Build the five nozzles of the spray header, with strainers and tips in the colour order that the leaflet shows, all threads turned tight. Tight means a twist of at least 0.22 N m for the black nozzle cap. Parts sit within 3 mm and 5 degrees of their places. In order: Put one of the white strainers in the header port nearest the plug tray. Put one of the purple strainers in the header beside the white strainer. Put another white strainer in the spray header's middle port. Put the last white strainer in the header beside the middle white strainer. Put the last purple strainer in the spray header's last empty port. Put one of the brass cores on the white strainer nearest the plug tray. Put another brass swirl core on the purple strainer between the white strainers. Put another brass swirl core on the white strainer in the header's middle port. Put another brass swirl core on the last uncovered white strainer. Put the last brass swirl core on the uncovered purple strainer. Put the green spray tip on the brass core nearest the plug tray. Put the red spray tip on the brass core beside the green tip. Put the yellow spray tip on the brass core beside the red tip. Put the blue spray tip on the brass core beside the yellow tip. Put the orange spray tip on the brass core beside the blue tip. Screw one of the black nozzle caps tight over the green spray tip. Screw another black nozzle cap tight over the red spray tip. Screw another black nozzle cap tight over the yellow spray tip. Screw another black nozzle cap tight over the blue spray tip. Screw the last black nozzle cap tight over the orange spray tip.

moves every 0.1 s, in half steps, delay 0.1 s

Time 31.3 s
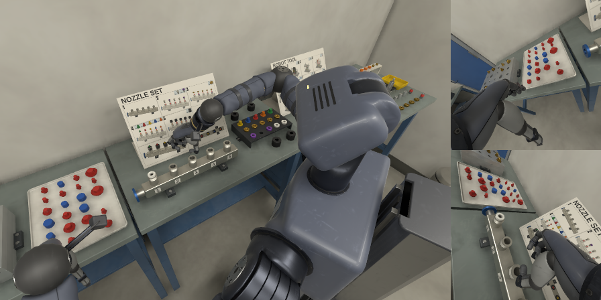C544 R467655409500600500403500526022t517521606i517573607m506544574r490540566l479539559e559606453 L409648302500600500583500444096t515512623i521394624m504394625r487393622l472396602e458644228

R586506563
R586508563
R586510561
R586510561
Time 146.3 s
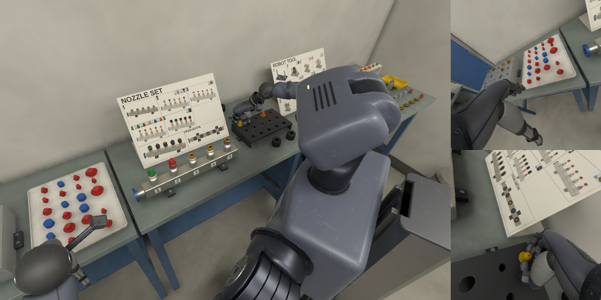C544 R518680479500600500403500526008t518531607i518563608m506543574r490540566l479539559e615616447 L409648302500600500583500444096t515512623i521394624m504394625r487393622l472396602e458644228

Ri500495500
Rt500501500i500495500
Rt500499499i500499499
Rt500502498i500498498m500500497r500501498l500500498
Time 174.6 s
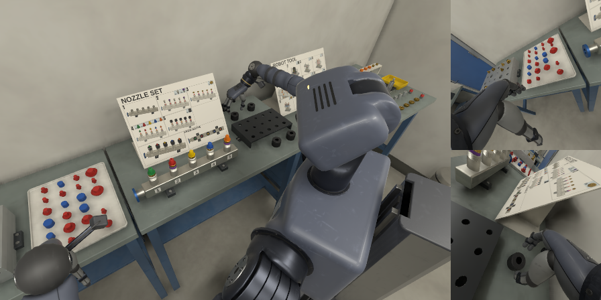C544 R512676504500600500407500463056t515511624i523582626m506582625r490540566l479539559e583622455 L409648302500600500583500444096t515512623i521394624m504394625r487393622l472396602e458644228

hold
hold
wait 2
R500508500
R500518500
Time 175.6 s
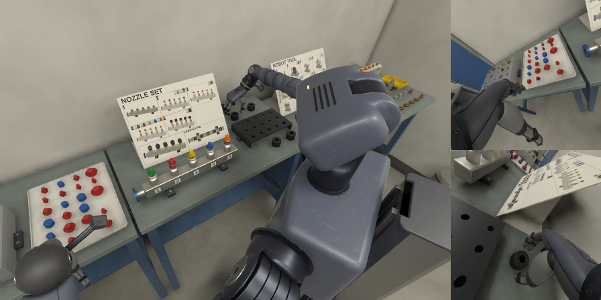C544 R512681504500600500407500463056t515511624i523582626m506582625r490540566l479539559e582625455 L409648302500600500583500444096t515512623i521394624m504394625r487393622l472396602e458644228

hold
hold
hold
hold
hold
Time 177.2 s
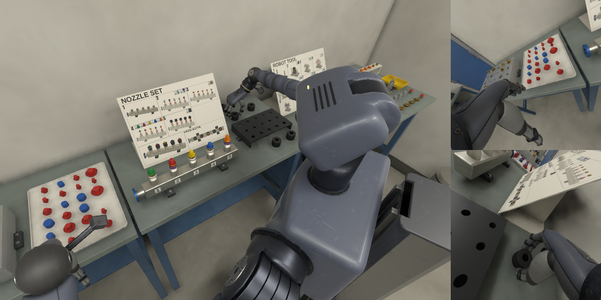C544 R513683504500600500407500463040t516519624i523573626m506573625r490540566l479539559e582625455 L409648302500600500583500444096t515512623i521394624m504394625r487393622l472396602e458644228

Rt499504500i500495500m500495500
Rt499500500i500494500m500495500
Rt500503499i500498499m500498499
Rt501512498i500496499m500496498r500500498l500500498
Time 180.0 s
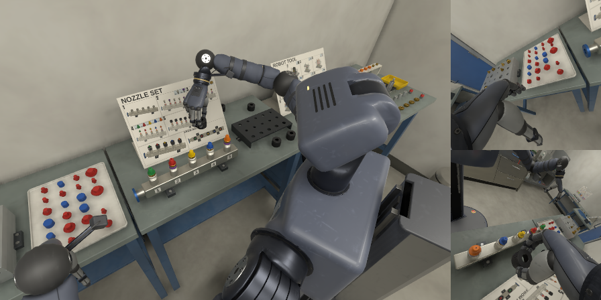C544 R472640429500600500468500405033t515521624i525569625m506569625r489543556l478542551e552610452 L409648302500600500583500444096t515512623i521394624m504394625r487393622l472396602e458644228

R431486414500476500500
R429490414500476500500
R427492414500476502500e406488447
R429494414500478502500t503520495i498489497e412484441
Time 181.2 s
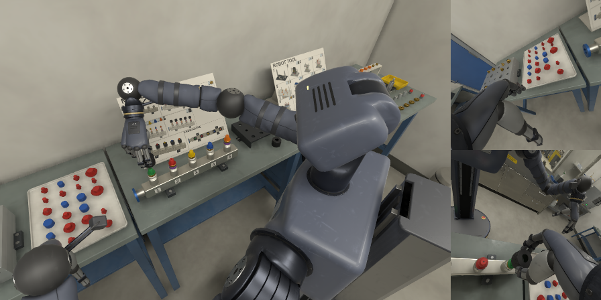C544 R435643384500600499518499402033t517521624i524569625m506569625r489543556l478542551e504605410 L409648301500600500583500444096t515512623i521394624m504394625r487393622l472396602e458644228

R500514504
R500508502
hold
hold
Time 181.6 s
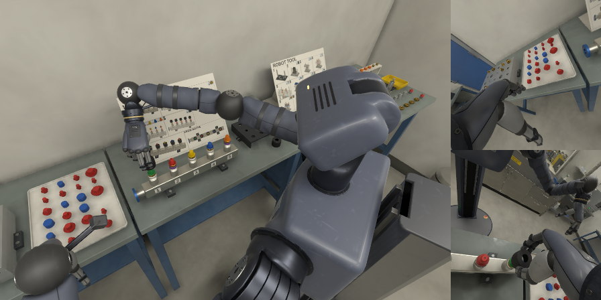C544 R435645385500600500520500402033t517521624i524569625m506569625r489543556l478542551e504606409 L409648302500600500583500444096t515512623i521394624m504394625r487393622l472396602e458644228

hold
hold
Rt500521495m500491497
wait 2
R500508498
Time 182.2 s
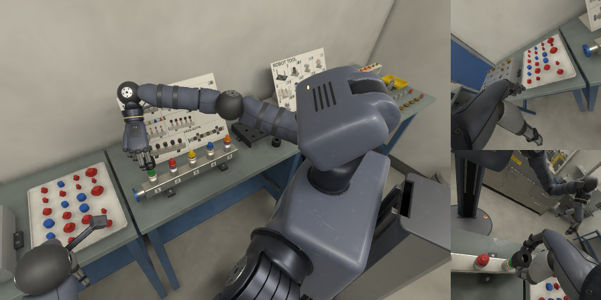C544 R435645385500600500520500402033t515521624i524569625m507569625r489543556l478542551e504606409 L409648302500600500583500444096t515512623i521394624m504394625r487393622l472396602e458644228

R500518498
R500528498
R500532500
R502534500
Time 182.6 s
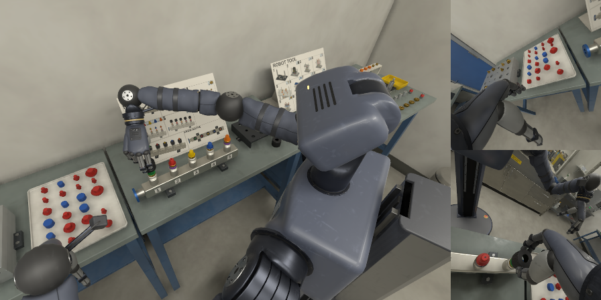C544 R435649384500600500520500402033t515521624i524569625m507569625r489543556l478542551e504609410 L409648302500600500583500444096t515512623i521394624m504394625r487393622l472396602e458644228

R502532500
R500526500
R500520500
R500514500
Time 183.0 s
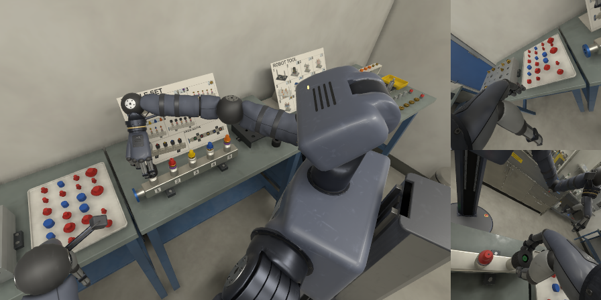C544 R435656384500600500520500402033t515521624i524569625m507569625r489543556l478542551e504612411 L409648302500600500583500444096t515512623i521394624m504394625r487393622l472396602e458644228

R500512500
R500508500
R502506500
R502502500t503521495i498490498
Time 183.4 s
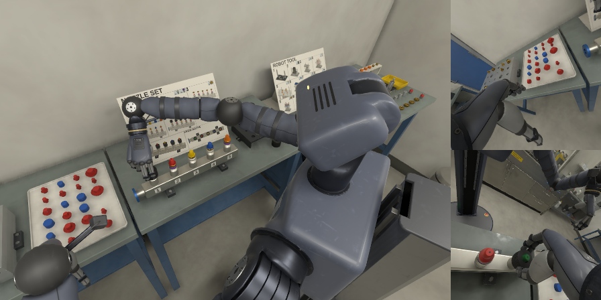C544 R435658384500600500520500402033t515521624i524569625m507569625r489543556l478542551e504613411 L409648302500600500583500444096t515512623i521394624m504394625r487393622l472396602e458644228

hold
hold
R500502500502522500500
R502502500502548500500e538502567
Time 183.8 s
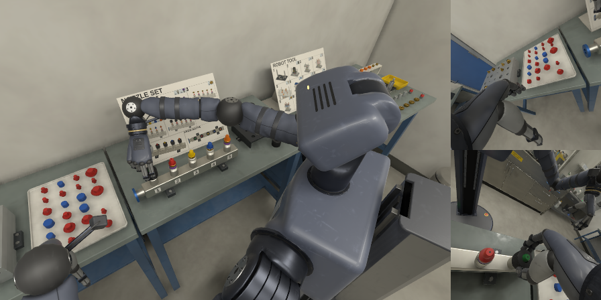C544 R435658384500600500514500401033t515521624i524569625m507569625r489543556l478542551e505614413 L409648301500600500583500444096t515512623i521394624m504394625r487393622l472396602e458644228

R502502502500578500500
R502502502498598500500e573488594 Le500502500
R502502502498602500500
R502502500498598500500e560448556
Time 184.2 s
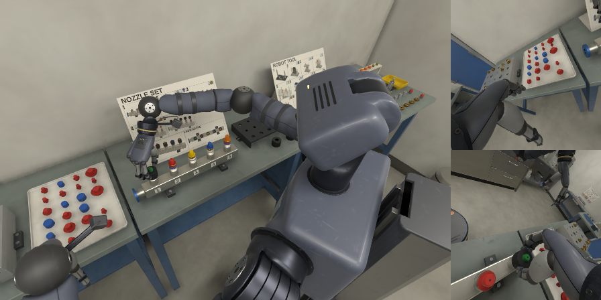C544 R435658384500600501452501412033t515521624i524569625m507570625r489543556l478542551e518611431 L409648302500600500583500444096t515512623i521394624m504394625r487393622l472396602e458644228

R502502500500590502500
R504502500500580502500
R504502500498576500500e516428497
R502502500498574500500
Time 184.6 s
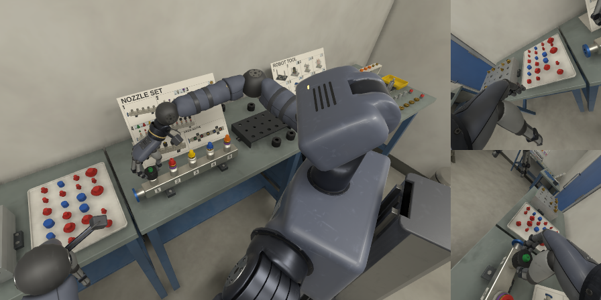C544 R435658384500600500411500455033t514522624i524569625m507570625r489543556l478542551e525597434 L409648302500600500583500444096t515512623i521394624m504394625r487393622l472396602e458644228

R504502500500574500500t505520495i498489497m499489496
R504502500500574500500e487468476
R504502498500584500500e475510481
R502502498500598500500
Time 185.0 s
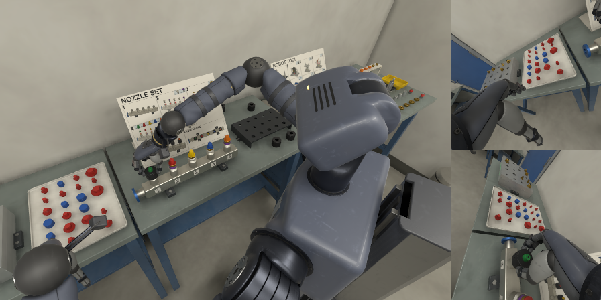C544 R435658384500600500400500509033t516522624i524570625m506570625r489543556l478542551e523590430 L409648302500600500583500444096t515512623i521394624m504394625r487393622l472396602e458644228

R502500498500608500500
R502500498502612500500
R502500496502612500500
R500500496500612500500e437530420
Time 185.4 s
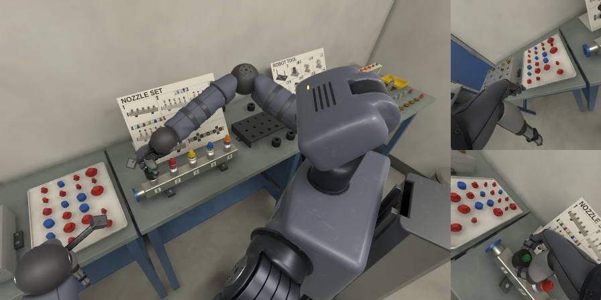C544 R435658385499600500437500578033t517522624i524570625m505570625r489543556l478542551e512590416 L409648302500600500583500444096t515512623i521394624m504394625r487393622l472396602e458644228

R500500496500600500500t501519495e446564438
R502500496500584498500e456570447
R502500498500556498500
hold
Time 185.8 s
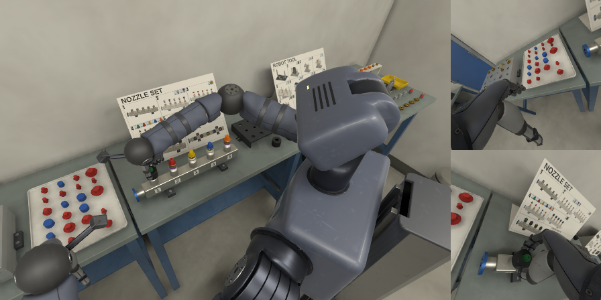C544 R435658385500600499492501600033t516522624i523570625m505570625r489543556l478542551e503601406 L409648302500600500583500444096t515512623i521394624m504394625r487393622l472396602e458644228

R502498498502506500500
hold
Rm501490497
Rt500509499i499495499m500495499
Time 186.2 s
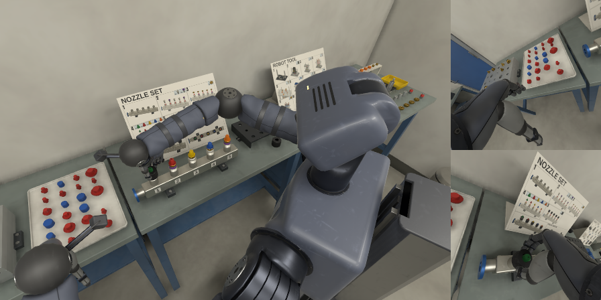C544 R435658385500600500494500600033t516522624i524570625m506570625r489543556l478542551e502601405 L409648302500600500583500444096t515512623i521394624m504394625r487393622l472396602e458644228

R502500498500498500500t500499500i500501500m499500500
Rt500498500i500502500m499501500
R502500498500498500500t500497500i500503500m500503500
R502500498500486500500t500496500i500503500m500504500
R500500498500466500500t500495500i500506500m501507500r500498502l500499502e513512532
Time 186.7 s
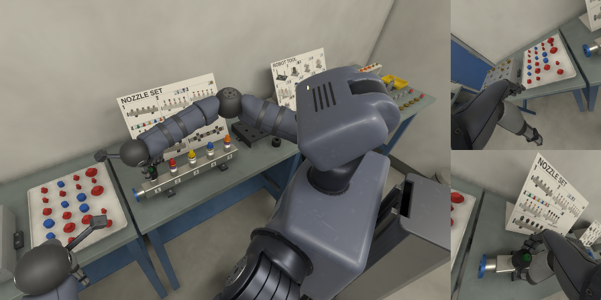C544 R435658384500600500492500600039t516519624i524574626m505573626r489543556l478542551e503601406 L409648302500600500583500444096t515512623i521394624m504394625r487393622l472396602e458644228

R500500500498440500500t499496500i500506500m501507500r500499504l500499503
R500500504498416500500t499498500i500503500m501503500r500498507l501498506
R500498504500402500500l500500504
R502498502500398500500r500499503l500500502
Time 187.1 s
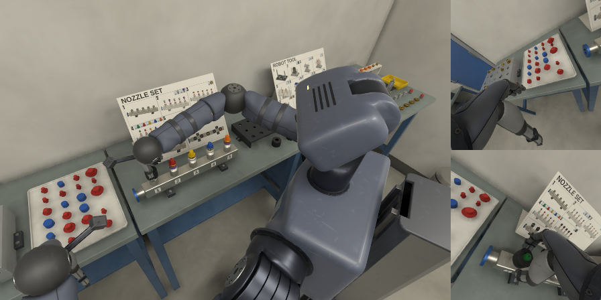C544 R435658384500600500446500584049t515515624i524579626m506579626r490541561l478540555e510602419 L409648302500600500583500444096t515512623i521394624m504394625r487393622l472396602e458644228

R502500500500398500500r500500502l500500502
R500500500498398500500r500500502e556512564
R500500500498400500500
R500500502498404502500r500500502l501500502
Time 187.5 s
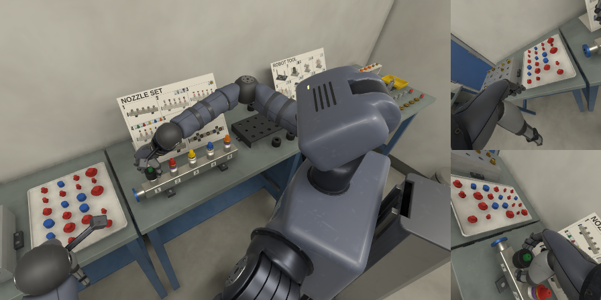C544 R435658384501600501406501533049t515515624i524579626m506578626r490541564l478540557e519603430 L409648302500600500583500444096t515512623i521394624m504394625r487393622l472396602e458644228

R500500502498410502500
R498500502498414500500
R500500500498416500500r500499501l500499501
R500500500498416500500
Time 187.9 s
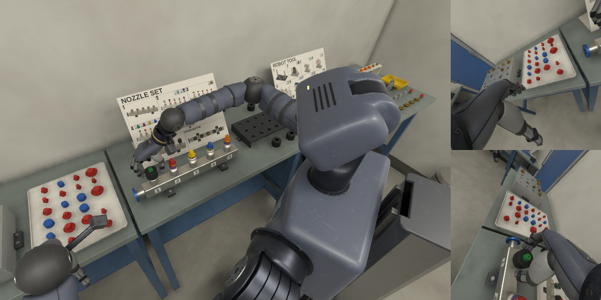C544 R435658384500600501408501460049t515515624i524579626m506578626r490541566l479540559e525611437 L409648302500600500583500444096t515512623i521394624m504394625r487393622l472396602e458644228

R500500500500416500500
R498500500500412500500
R498500500500404500500
R500500500500400500500
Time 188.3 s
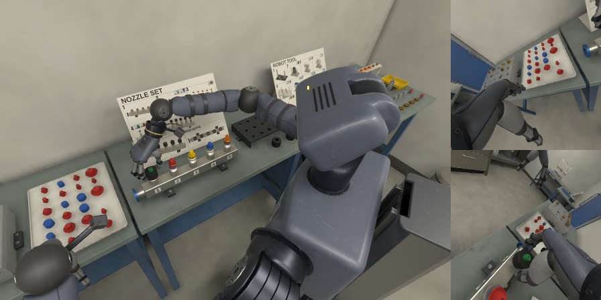C544 R435658384500600500450500413049t515515624i524578626m506578626r490540566l478539560e517618429 L409648302500600500583500444096t515512623i521394624m504394625r487393622l472396602e458644228

R500502500500400500500
R500500498500408500500e429474396
R500500498502422500500
R502498500502444500500
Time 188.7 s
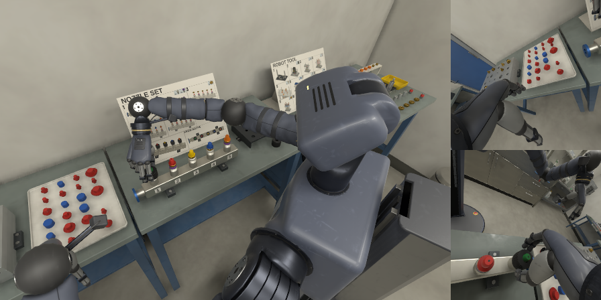C544 R435658384500600499517499401049t515515624i524578626m506578626r490540566l478539560e503615409 L409648302500600500583500444096t515512623i521394624m504394625r487393622l472396602e458644228

R502498502502472500500
hold
hold
hold
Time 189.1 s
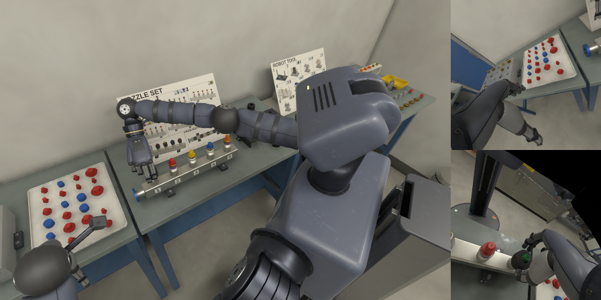C544 R435658384500600499535499406049t515515624i524578626m506578626r490540566l478539560e500614402 L409648302500600500583500444096t515512623i521394624m504394625r487393622l472396602e458644228

hold
Rt500503500i500496500m500496500
R500500500502502500500t500505500i500494500m500494500
hold
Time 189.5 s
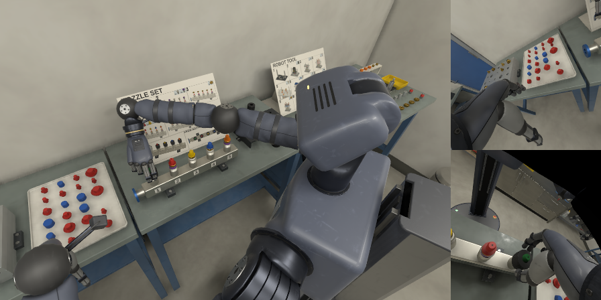C544 R435658384500600500535500406046t515516624i524577626m506577626r490540566l478539560e500614402 L409648302500600500583500444096t515512623i521394624m504394625r487393622l472396602e458644228

R502500502500502500500t500504500i500494500m500494500
Rt500499500i500494500m500494500
R500500500500502500500i500494500m500494500
R500500500500504500500t500503499i500498499m500498499
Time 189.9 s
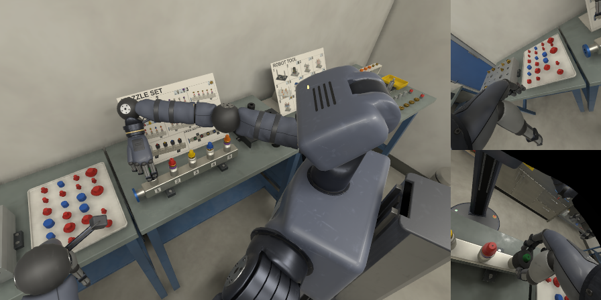C544 R435658384500600500533500406037t515518624i524570626m506570626r490540566l478539560e501614403 L409648302500600500583500444096t515512623i521394624m504394625r487393622l472396602e458644228

R500500500500508500500t501513498i499496499m500496498r500501498l501501498
R500500502500524500500t502521496i499493498m500493497r500500497e520502547
R500500502500544500500t502522496i499491498m500491497l501501497
R500500500500566500500t502521495i499489497m499490496r500500497
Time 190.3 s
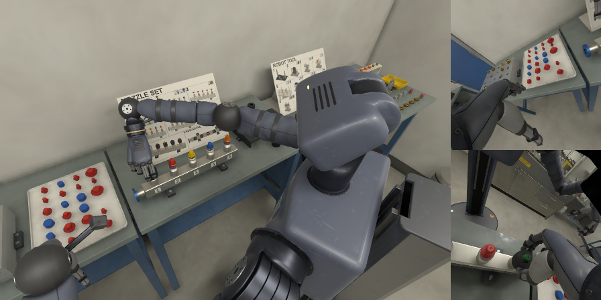C544 R435658384500600501521501402034t515521624i524569626m506570625r490540564l479540558e505615412 L409648302500600500583500444096t515512623i521394624m504394625r487393622l472396602e458644228

R500500500498584502500m499489496r500500497l501500498e565512600
R502500500498594502500l500500498
R502500502498600502500m500490497r500500497l500500498e571482582
R500500500500596500500
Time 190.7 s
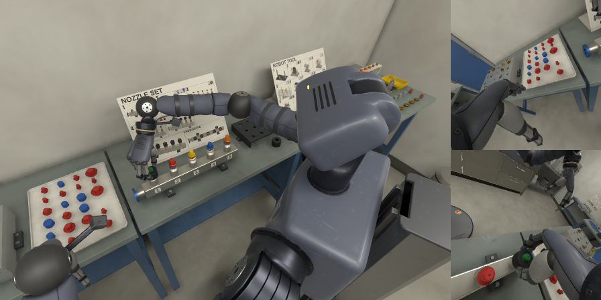C544 R435658384500600501461501408033t514521624i524569625m506569625r490540561l479540555e518615431 L409648302500600500583500444096t515512623i521394624m504394625r487393622l472396602e458644228

R502500500500590500500r500501497l500501498e545444539
R502500500498586502500
R502500500500582502500
R502500500500580500500t505520495r500501498l500501498
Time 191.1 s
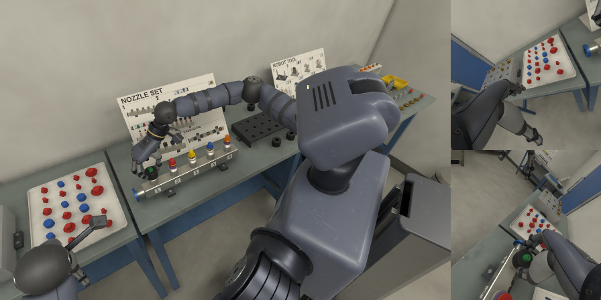C544 R435658384500600500413500451034t513521624i524569625m506570625r490541558l478541553e525603436 L409648302500600500583500444096t515512623i521394624m504394625r487393622l472396602e458644228

R502500500500582500500e490492490
R502500500500588500500e480522487
R502500500500596500500t504519496i498488497m499488496r500501499
R502500498502600500500
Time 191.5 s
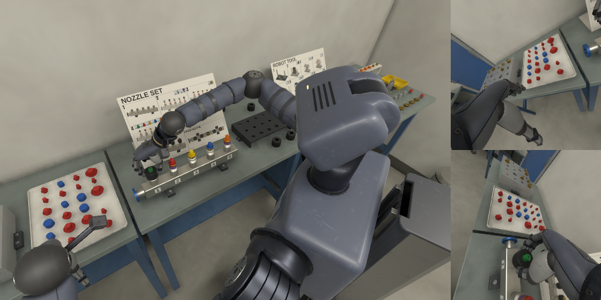C544 R435658384500600499401500510034t515522624i525570625m506570626r490542557l478542551e521602432 L409648302500600500583500444096t515512623i521394624m504394625r487393622l472396602e458644228

R502500498504602500500
R502500498502602500500
R502500498502604500500e441498422
R502500498502604498500
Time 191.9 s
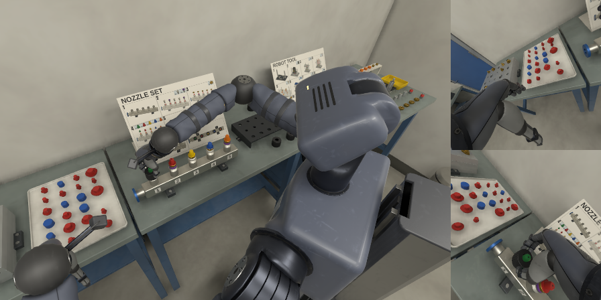C544 R435658385499600499434500575033t515522624i524570625m506570625r490542556l478542551e510601419 L409648302500600500583500444096t515512623i521394624m504394625r487393622l472396602e458644228

R502498498502592498500
R502500498502576498500
R502500498502550498500
R502498496502522500500
